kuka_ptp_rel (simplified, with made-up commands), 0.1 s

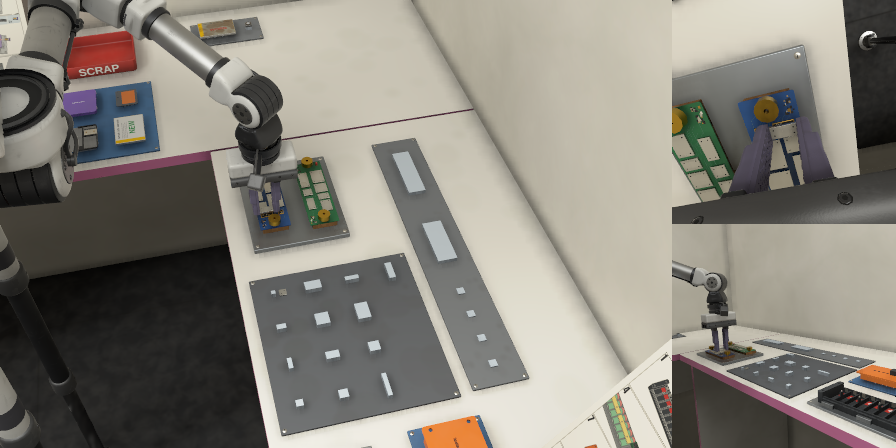R joints -79 104 106 133 90 69 44, 573 95 44, 0 -1 -100, -100 10 0, 23. Torso joints 663. Base. Camera 389 -861 1018, 21 65 -73, 95 -31 0

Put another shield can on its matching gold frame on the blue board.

PTP_REL {A1 0.13, A2 -0.24, A3 0.44, A4 -0.23, A5 0.40, A6 -0.17, A7 0.03}
GRIP(0.0)
